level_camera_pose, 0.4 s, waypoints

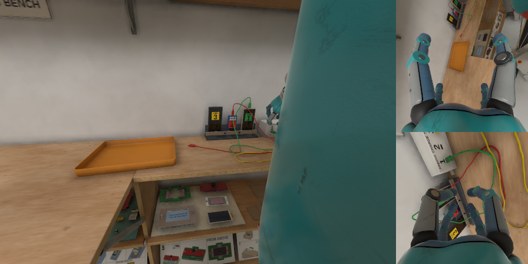R 322 141 539, 11 77 63, -84 41 -35, 31, tips 0 -22 123, 22 0 123, 0 22 123, -22 0 123. L -246 -161 17, 39 55 74, 85 9 -52, 126, tips 0 73 123, 73 0 123, 0 -73 123, -73 0 123. Base. Head -57 20. Camera 282, 0 34 94, 100 0 0
R581535385511577563416541465031t500500500i500500500m500500500r500500500 L438460254539555574585509448126t500500500i500500500m500500500r500500500 B500500500 E500500

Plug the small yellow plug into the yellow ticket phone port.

R594538382522581554403520509031
